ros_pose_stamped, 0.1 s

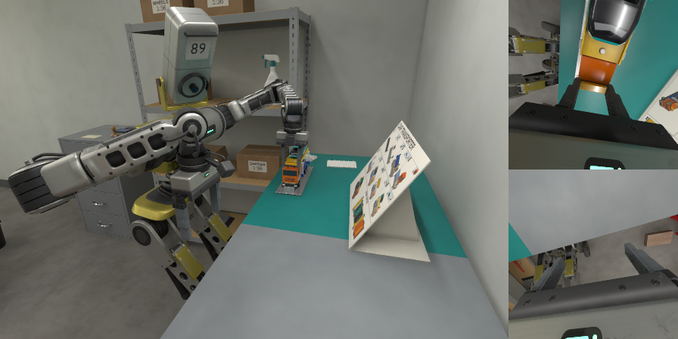R 302 -354 969, 0 0 -100, 0 -100 0, 110. L 353 181 913, -3 -6 -100, 100 7 -3, 45. Base. Camera 629 -810 1294, -37 85 -37, 92 38 -4
right_pose: {position: {x: 0.3018, y: -0.3538, z: 0.9687}, orientation: {x: 1.000, y: 0.001, z: 0.000, w: 0.000}}
right_gripper: {position: 0.1100}
left_pose: {position: {x: 0.3535, y: 0.1807, z: 0.9135}, orientation: {x: 0.683, y: 0.730, z: -0.029, w: 0.010}}
left_gripper: {position: 0.0453}
base: {forward: 0.0000, left: 0.0000, turn_left: 0.000}

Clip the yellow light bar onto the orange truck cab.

left_pose: {position: {x: 0.3536, y: 0.1807, z: 0.9090}, orientation: {x: 0.683, y: 0.730, z: -0.029, w: 0.010}}
left_gripper: {position: 0.0350}
